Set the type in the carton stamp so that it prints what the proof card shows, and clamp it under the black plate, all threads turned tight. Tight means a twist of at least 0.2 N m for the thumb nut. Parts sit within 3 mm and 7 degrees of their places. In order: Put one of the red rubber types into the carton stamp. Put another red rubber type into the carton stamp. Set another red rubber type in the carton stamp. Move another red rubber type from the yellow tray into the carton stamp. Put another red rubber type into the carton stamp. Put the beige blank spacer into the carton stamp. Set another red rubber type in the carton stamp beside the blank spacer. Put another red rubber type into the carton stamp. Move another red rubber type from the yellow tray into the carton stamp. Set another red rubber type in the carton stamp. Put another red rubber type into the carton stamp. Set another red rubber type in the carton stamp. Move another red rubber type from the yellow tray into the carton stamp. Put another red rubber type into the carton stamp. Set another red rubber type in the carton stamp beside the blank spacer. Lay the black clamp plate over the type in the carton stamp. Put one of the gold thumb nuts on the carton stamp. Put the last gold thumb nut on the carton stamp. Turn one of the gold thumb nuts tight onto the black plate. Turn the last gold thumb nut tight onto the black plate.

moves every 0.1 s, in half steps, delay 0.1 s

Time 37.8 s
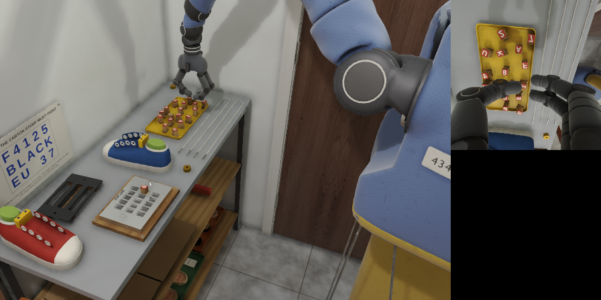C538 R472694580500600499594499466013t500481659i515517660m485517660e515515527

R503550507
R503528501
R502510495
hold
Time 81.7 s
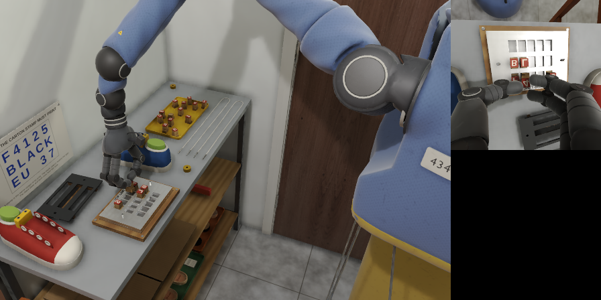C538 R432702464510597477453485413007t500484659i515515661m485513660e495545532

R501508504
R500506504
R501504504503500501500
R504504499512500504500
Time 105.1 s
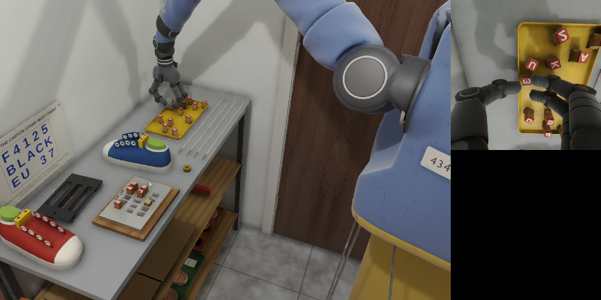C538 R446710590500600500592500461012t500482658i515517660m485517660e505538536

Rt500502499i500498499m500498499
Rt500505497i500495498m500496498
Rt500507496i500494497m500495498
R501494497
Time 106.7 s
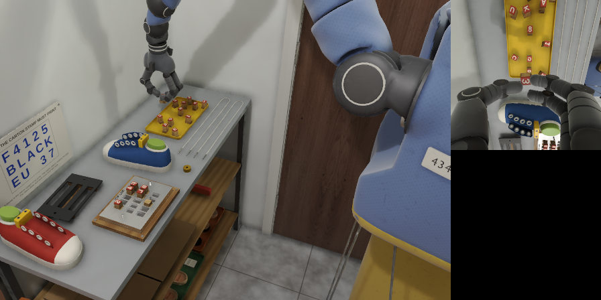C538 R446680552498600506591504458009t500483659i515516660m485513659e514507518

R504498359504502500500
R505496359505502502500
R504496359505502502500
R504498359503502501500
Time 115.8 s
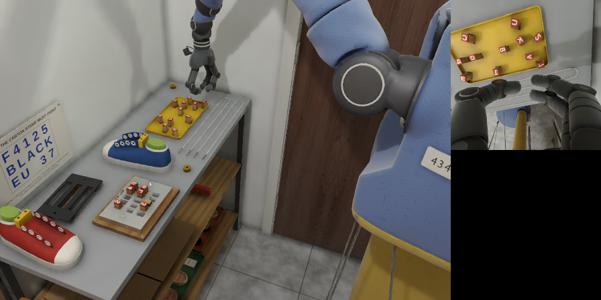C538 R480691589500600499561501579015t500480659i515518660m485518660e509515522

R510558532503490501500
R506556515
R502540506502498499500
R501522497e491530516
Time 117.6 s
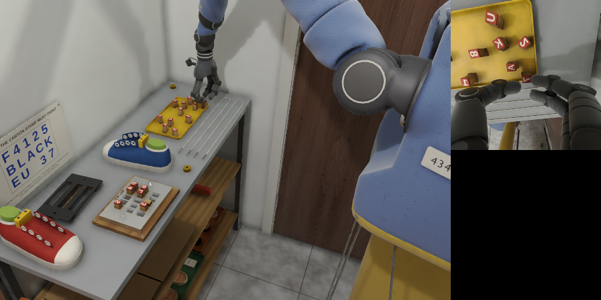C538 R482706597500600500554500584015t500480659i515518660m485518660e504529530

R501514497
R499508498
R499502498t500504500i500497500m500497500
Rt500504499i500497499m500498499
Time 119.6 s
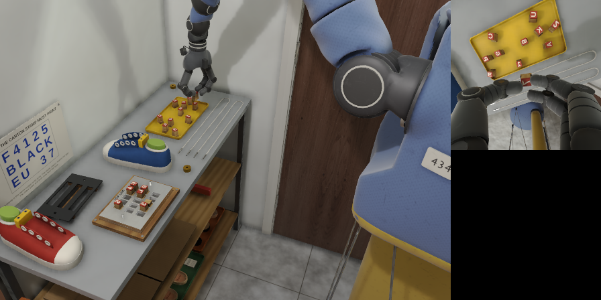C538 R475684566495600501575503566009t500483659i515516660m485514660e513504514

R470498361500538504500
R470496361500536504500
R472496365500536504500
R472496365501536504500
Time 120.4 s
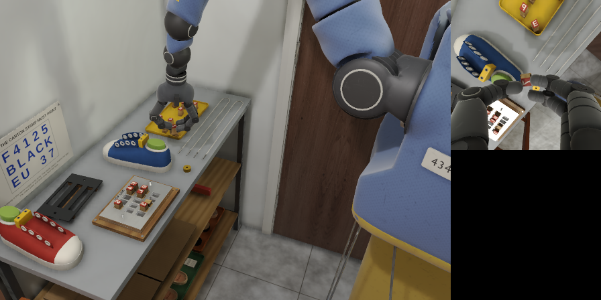C538 R461684508490599507598508516010t500483659i515516661m485514659e511495499

R470498361501536504500
R472498365501538504500e450528487
R473498363503538503500e450550521
R470496368503536503500e442562522
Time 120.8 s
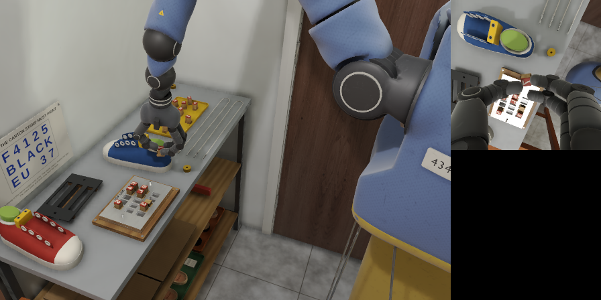C538 R454684479491599512599511489009t500483659i515516661m485513659e502497492

R469496370503536503500m500501500e430554484
R473496380503534503500
R480500392503528501500
R483510412503524501500
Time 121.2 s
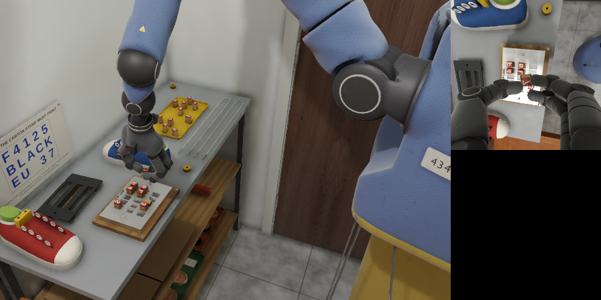C538 R447684453493598518593513465009t500483659i515516661m485514659e489506489

R488526436501518502500
R493546460500512500500i500497498e441554469
R497558475m500499500
R499548487498502501500
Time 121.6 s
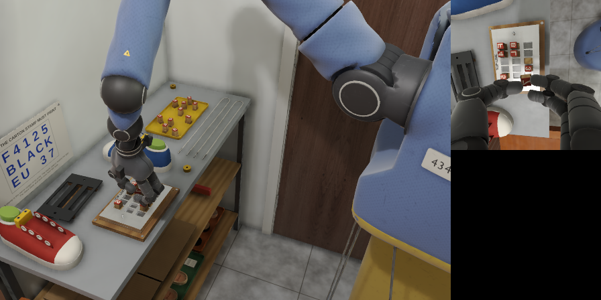C538 R444692441495598520588514454009t500483659i515516661m485514659e477515480

R502530495
R502512499
R504502500
R503496501501500502500
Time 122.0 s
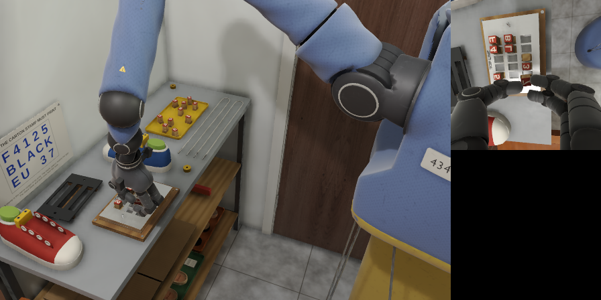C538 R444698439495598519587514454009t500483659i515516660m485513659e471522479

R503496501
hold
hold
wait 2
R505498502
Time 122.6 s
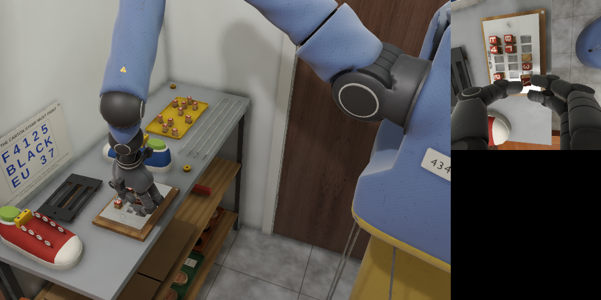C538 R444698439494598520587514454009t500483659i515516660m485513659e471522479

hold
hold
R503496501
hold
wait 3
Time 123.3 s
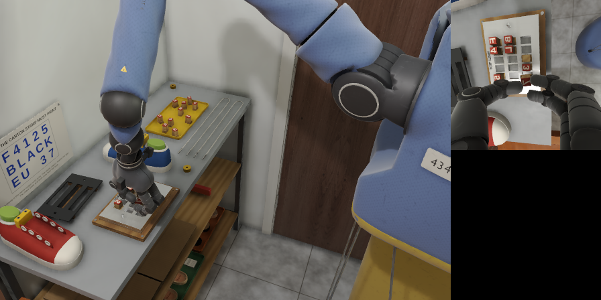C538 R444698440494598520587514454009t500483659i515516660m485513659e471522479

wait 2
R502498499506504498500
R502498499510508498500
R499500498512510498500
R500502500512508498500
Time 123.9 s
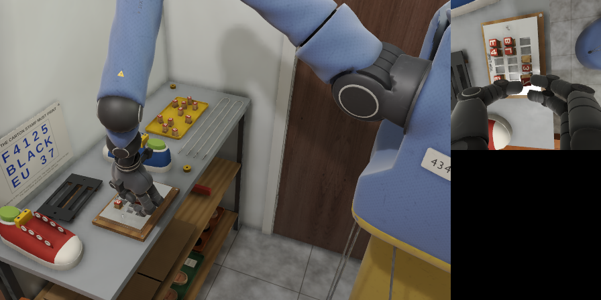C538 R444698440496597525586516451009t500483659i515516660m485513659e469523476

R501508502
R503512501
R503514501
R502514499
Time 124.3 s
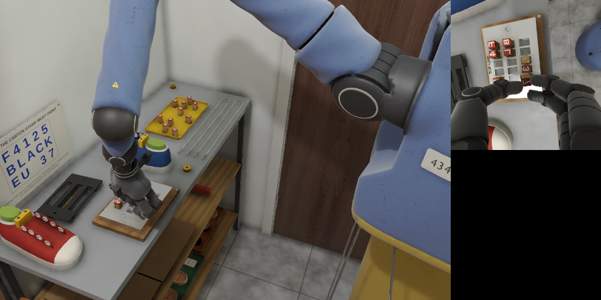C538 R444701440498596529585517449009t500483659i515516660m485513659e466525471

R503510497
R505506496
R505504496
R504506499497500499500
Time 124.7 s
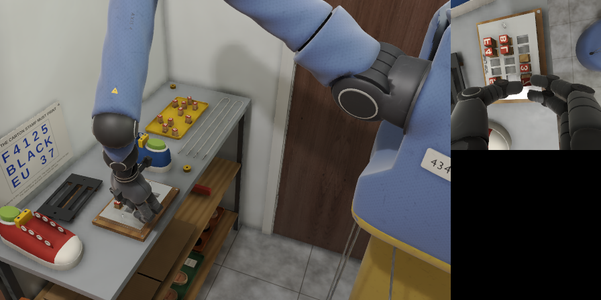C538 R444703439498596529585517450009t500483659i515516660m485513659e464528471

R501506504488500496500
R502504510479500495500
R502506512472500494500i500497499e529508585
R502506510472500494500t500503499e527510575
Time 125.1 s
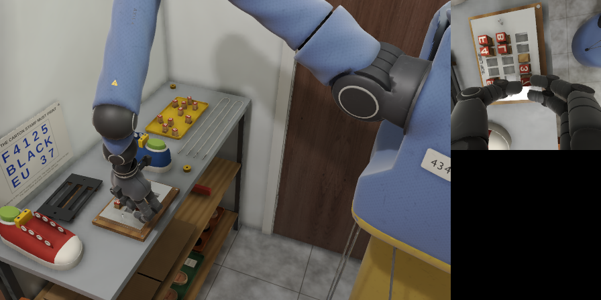C538 R444705440501598519585509448009t500483659i515516660m485513659e466529479

R501502504481500496500i500496499e517510549
hold
Ri500496498
Rt500502499i500497498
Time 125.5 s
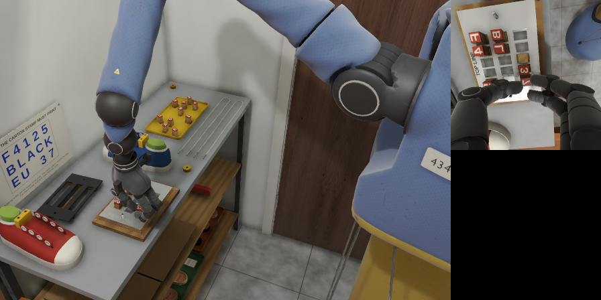C538 R443706440503600508585502447009t500483659i515516661m485513659e471529489

hold
Rt500501499m500501500
R501496504
Ri500497499
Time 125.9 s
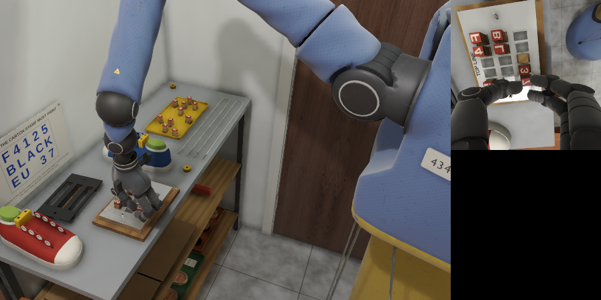C538 R443706441503600508585502447009t500483659i515516660m485514659e471529489

Rt500502499
Rm500499500
hold
Ri500497498
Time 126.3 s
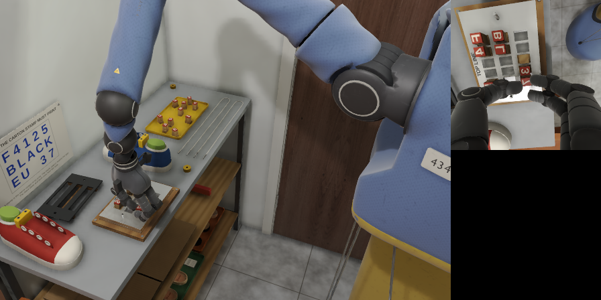C538 R443706441503600508585502447009t500483659i515516661m485514659e471529489

Rt500501499i500498499
Rt500499500i500499500m500501500
Rt500498500i500502500m500502500
Rt500497500i500503500m500504500
Rt500498500
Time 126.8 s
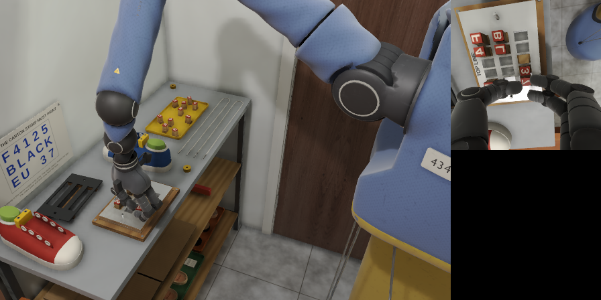C538 R443706441503600508585502447010t500482659i515516660m485514659e471529489

Ri500501500
R503488501m500502501
R503472501
R505450513
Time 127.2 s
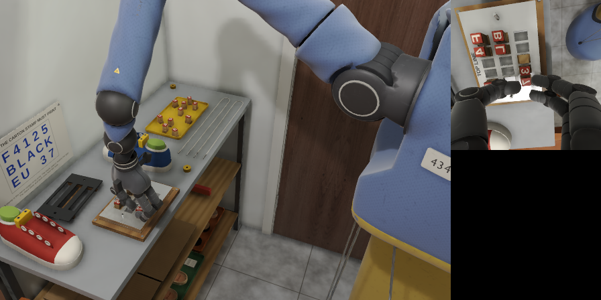C538 R443705441503600508585502447015t500480659i515518661m485517660e471528489

R510428532
R514424565500502500500
R519438600e574436536
R523462622497502499500e571452539
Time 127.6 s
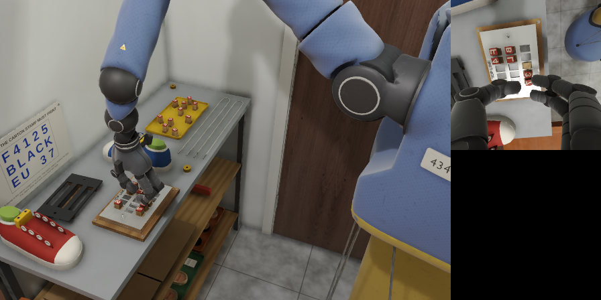C538 R445693448503600508585502447016t500480659i515518661m485518660e482516492

R524482634498502501500e562466545
R523496637498502501500e551480544
R525500636498502501500e546486540
R525498636498504501500e544490537
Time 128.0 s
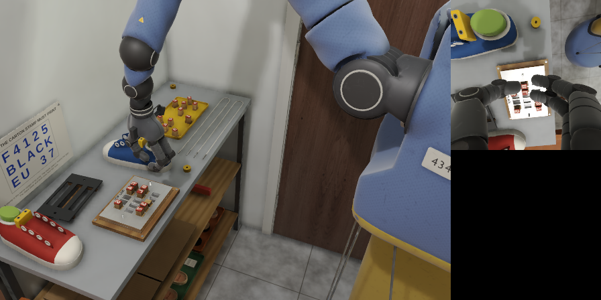C538 R449688476503600506584501446016t500480659i515518661m485518660e497507501

R527496636498504501500e542494535
R527496637499502503500e537498535
R525496636499502503500e530502533
R526498640498502501500
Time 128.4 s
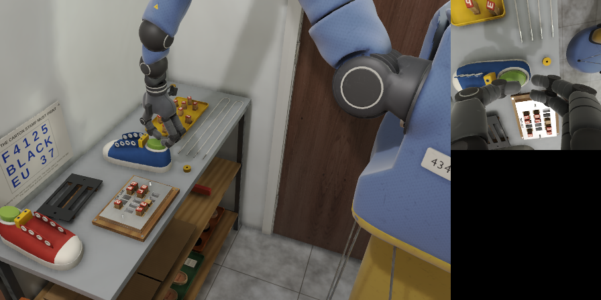C538 R455688504502600503583500444016t500480659i515518661m485518660e508504509

R525498638498502501500
R525498636
R525498636499502503500
R524498628499504503500
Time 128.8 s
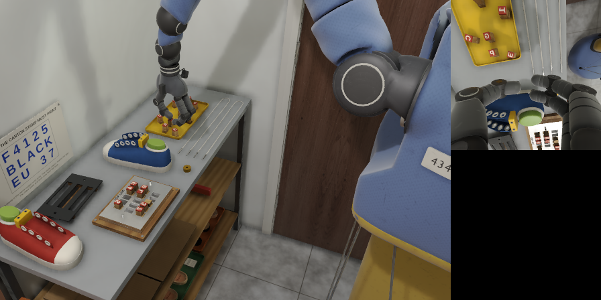C538 R460688534501600501582500443016t500480659i515518661m485518660e515505516

R521498616
R518510598500502500500
R514528576
R510548554501502502500
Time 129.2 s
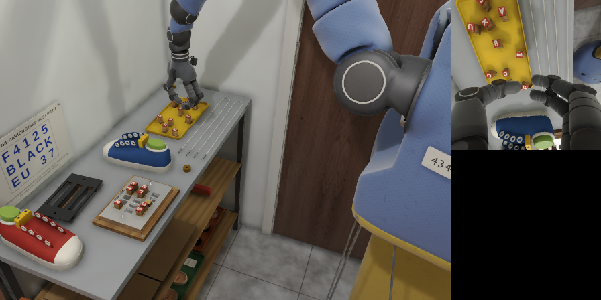C538 R465689559501600500581499441016t500480659i515518661m485518660e518509523

R505562535
R503560518
R501542504
R504520499
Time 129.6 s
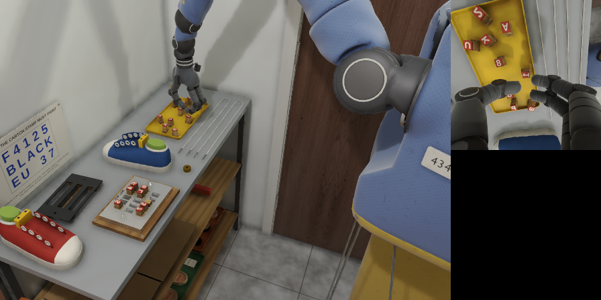C538 R466702568500600499581499441016t500480659i515518661m485518660e515519530

R503506497
hold
hold
hold
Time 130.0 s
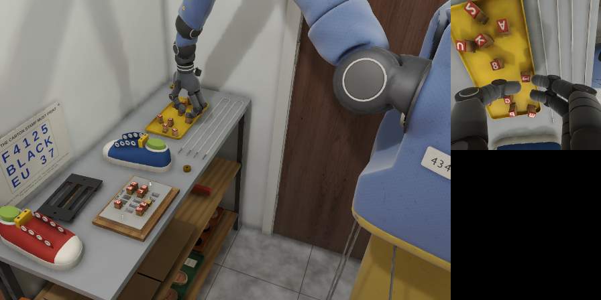C538 R466705568500600500581500441016t500480659i515518661m485518660e513521531

hold
R499496498
hold
R499496496
R498496494
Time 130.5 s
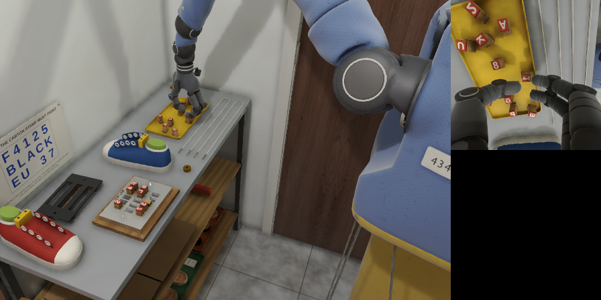C538 R466705568500600500581500441016t500480659i515518661m485518660e513521531

hold
hold
R502500499
R503506497
R503514497500498500500
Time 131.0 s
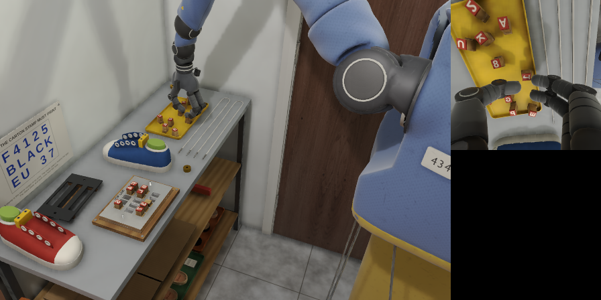C538 R466705568500600500581500441016t500480659i515518661m485518660e513521531

R501518497
R499516498
R499510498
R501504497t500504500i500496500m500497500
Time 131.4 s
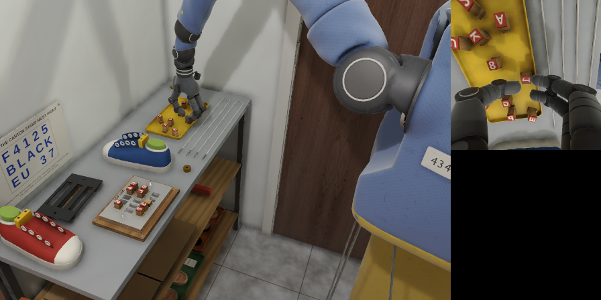C538 R466709568500600500581500441016t500480659i515518661m485518660e511524532

Rt500503499i500497499m500498499
Rt500503500i500497500m500497500
Rt500502499i500498499m500498499
Rt500505497i500496497m500496498
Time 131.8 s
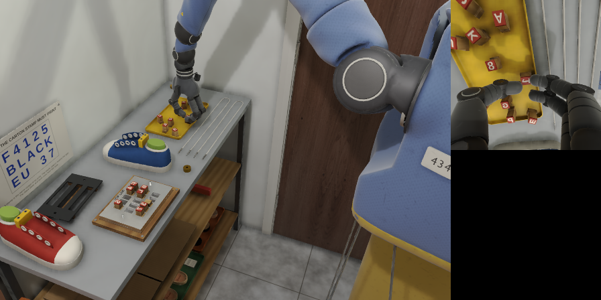C538 R466710568500600500581500441011t500483659i515516660m485516660e511525532

Rt500506497i500495497m500496498
R502494499t500505497
R502480499i500494498
R501462497t500504498
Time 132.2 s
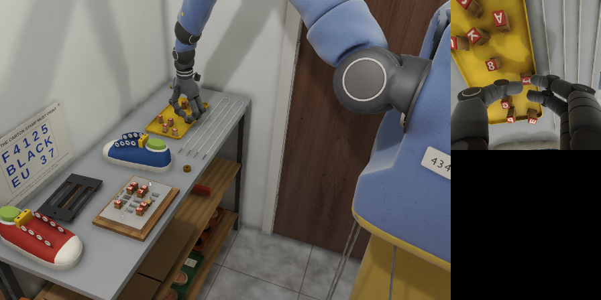C538 R466709568500600500581500441008t500484658i515517660m485512658e511525532

R500438496t500503499i500494498m500500501
R498420488t500502499i500495498m500501501
R493414464502498499500
R483416434t500501499i500496498m500502500
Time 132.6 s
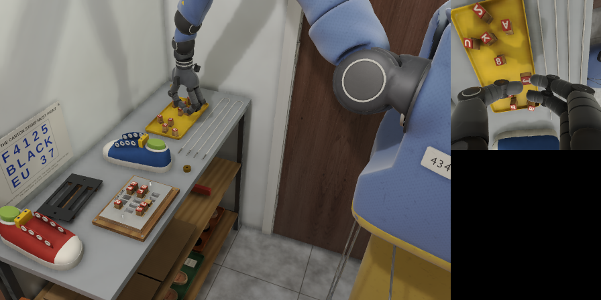C538 R466698567500600500581500441008t500484658i515517661m485512659e515516528

R471426402504498500500m500502501
R465440381506496500500i500497499
R460464368506496500500t500501500
R460484363507496502500
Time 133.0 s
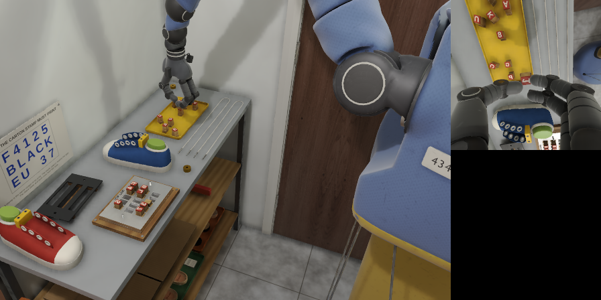C538 R460683548499600504582503443009t500483659i515516661m485514659e518502516

R460496363507496502500
R461498365504496500500
R461498365504496500500t500501499
R463496364505496502500i500498499m500501500
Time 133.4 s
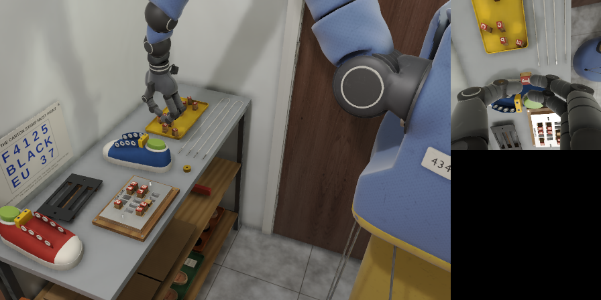C538 R451681520499600509584506446010t500483659i515516661m485514660e511499506

R463496364507496502500
R463496364507494502500
R462498367505496502500t500502499
R464498373505496502500m500499500e439522446
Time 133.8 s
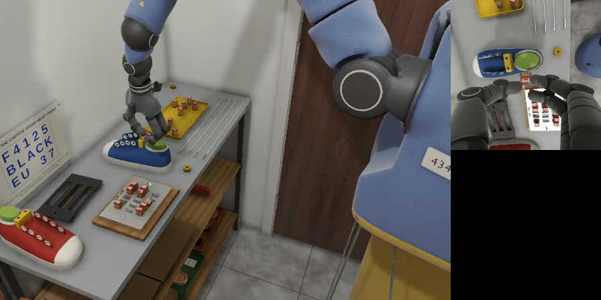C538 R442681491497599515585510449010t500483659i515516661m485515660e501500496

R467500382505496502500i500497499e440522444
R473504397505496502500e442526450
R477520417e443536462
R482538436501498502500
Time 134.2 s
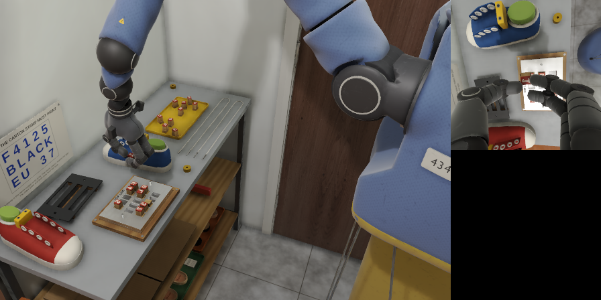C538 R434682466496598519587513452010t500483659i515516661m485514660e489504484

R490558459
R497564475i500498499
R500552489
R500530496
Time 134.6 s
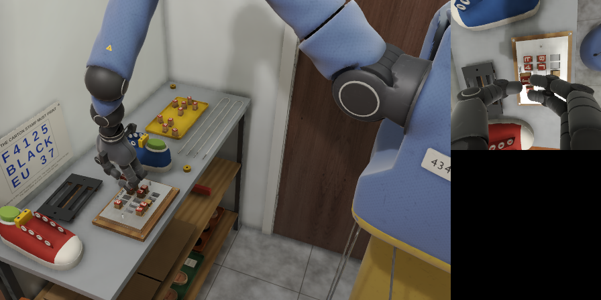C538 R431693456495598520587514453009t500483659i515516661m485514660e477514479

R504512499m500501500
hold
hold
hold
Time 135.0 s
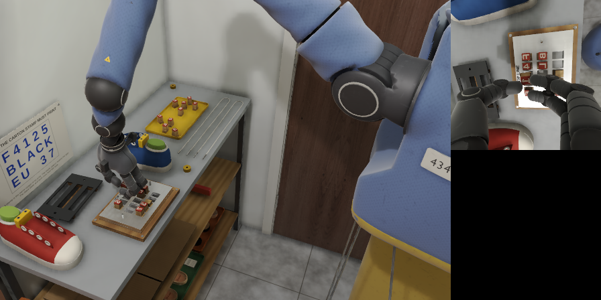C538 R430698456495598520587514453010t500483659i515516661m485514660e474518480

hold
Rm500499500
R504498500
R505498502
hold
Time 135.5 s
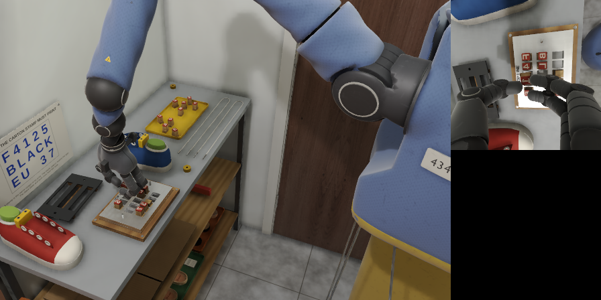C538 R431698456495598520587514453010t500483659i515516661m485514660e474518480

hold
hold
R503496501502500499500
Rm500501500
hold
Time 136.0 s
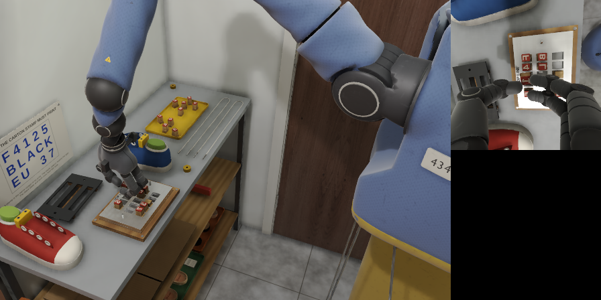C538 R431698456495598520587514453009t500483659i515516661m485514660e474518480

hold
hold
R501508497504506500500
R500520494508510499500m500499500e464532469
R499522496508508499500i500497498
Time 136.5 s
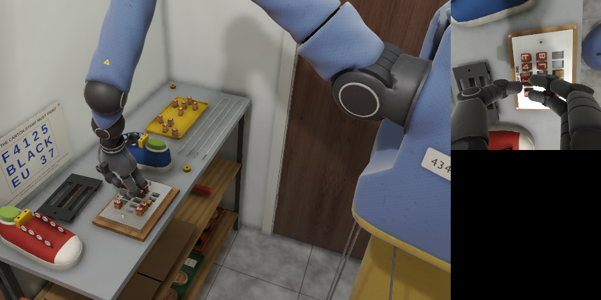C538 R431699456496597522586515451010t500483659i515516661m485515660e473519479

R499514498
R504508499
R506506500
R506506498
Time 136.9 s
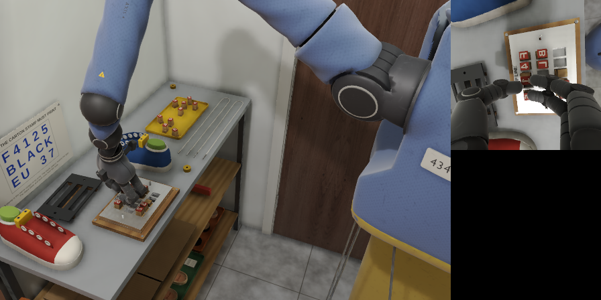C538 R430703455497597525585516449009t500483659i515516660m485514660e469523475

R503506497498500501500
R503504501489500498500i500498499
R501502508478500493500m500502501
R501502513471500492500
